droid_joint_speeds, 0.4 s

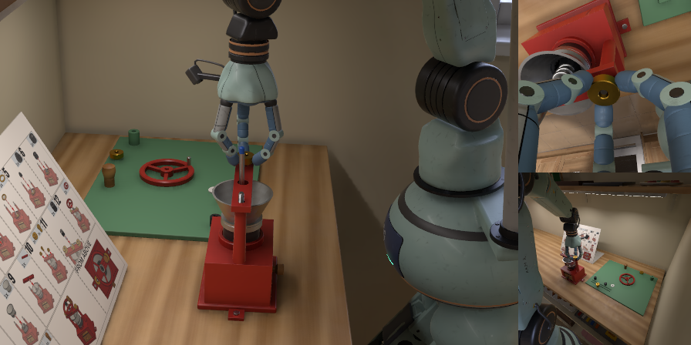R joints -27 2 115 0 54 168, 340 193 201, -1 8 -100, -78 -62 -4, 23, tips 0 -20 147, 16 9 147, -18 9 146. Torso joints 269. Base. Camera 312 1267 692, 0 -90 -44, -100 -3 4

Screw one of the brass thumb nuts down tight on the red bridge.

[0.07, -0.03, 0.04, 0.16, -0.06, -0.29, 0.84, 0.000, -0.031, 0.013, 0.038, 0.022, 0.018, -0.033, 0.025, 0.016, 0.000, 0.000, 0.000, 0.000]
